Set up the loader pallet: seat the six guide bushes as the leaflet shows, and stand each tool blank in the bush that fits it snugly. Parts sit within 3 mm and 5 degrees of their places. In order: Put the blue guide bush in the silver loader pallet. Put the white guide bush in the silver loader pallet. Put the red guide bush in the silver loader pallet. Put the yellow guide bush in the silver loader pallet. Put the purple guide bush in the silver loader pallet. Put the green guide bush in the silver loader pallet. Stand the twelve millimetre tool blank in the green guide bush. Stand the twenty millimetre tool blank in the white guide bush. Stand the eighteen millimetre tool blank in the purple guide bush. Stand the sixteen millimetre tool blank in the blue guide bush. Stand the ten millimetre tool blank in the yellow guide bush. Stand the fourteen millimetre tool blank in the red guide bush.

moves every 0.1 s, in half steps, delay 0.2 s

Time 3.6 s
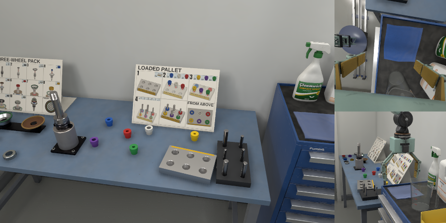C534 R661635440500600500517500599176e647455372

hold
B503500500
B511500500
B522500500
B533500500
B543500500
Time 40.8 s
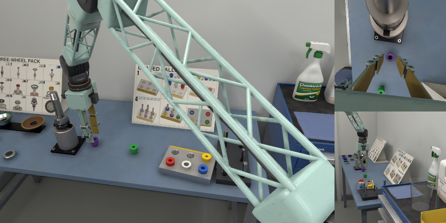C534 R409685479501600500517500598052e461522410

hold
R500500500
R500508500
R500522500
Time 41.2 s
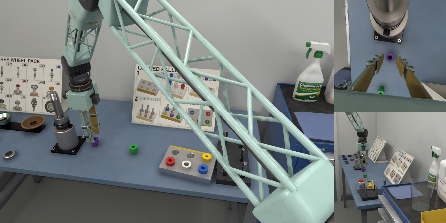C534 R409685479501600500517500599052e462521410

R500528500
R500524500
R500514500500500500477
R500508500
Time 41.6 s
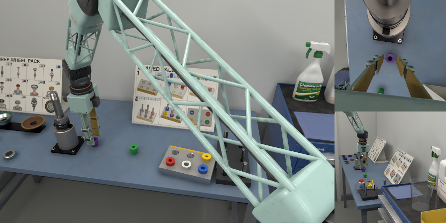C534 R409690479501600500517500599052e461524412

R500504500
hold
hold
hold
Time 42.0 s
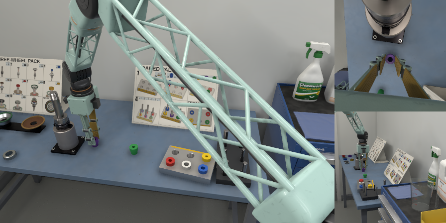C534 R409691479501600500517500599036e461525412

hold
R515480495500500500490
R534460490
R564448483
R589456478
R605468472
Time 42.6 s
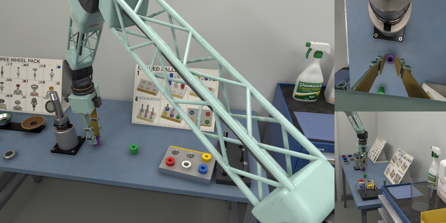C534 R414686478500600501517499599036e465516410

R609474471
R611482471
R611486471
R611488471
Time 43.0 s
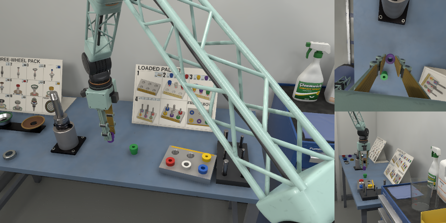C534 R435679472499600502517499598036e478501409

R611492470
R611494471
R609496471
R611498471
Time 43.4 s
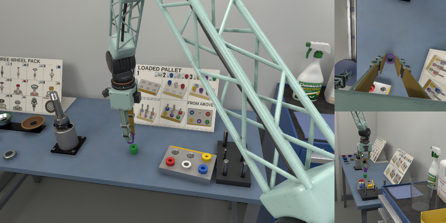C534 R459677466499600501517499599036e491492410

R611500470
R611500471
R611502471
R611506471
